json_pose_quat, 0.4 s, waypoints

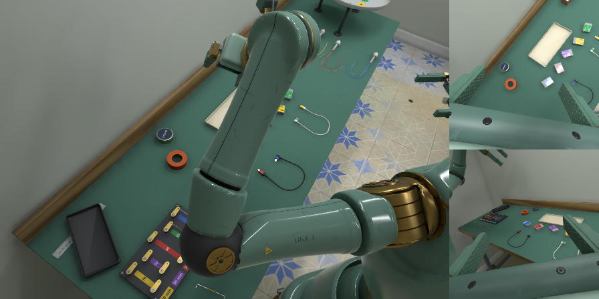R 386 -106 263, 22 97 -7, 98 -21 6, 110. L 418 426 384, 65 -1 -76, -35 -89 -29, 110. Camera -29 621 778, 56 -24 -80, -28 -96 9
{"right": {"position": [0.386, -0.106, 0.263], "rotation": [0.411, -0.557, -0.474, -0.544], "gripper": 0.110}, "left": {"position": [0.418, 0.426, 0.384], "rotation": [0.078, -0.912, 0.223, -0.336], "gripper": 0.110}}

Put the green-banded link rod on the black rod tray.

{"right": {"position": [0.385, -0.106, 0.288], "rotation": [0.412, -0.557, -0.474, -0.544]}, "left": {"position": [0.417, 0.425, 0.382]}}
